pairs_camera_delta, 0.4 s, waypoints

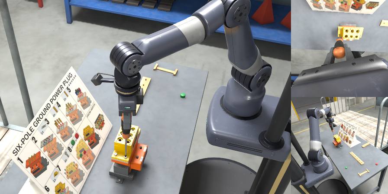R -55 68 1061, -4 74 67, -7 -68 73, 31. Base. Camera 1893, 4 -74 -68

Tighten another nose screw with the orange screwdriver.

position x=-2 y=+3 z=-1 rotation rx=-2.0 ry=+37.4 rz=+34.4 grip=-10 | base forward=+0 left=+0 turn_left=+0.0
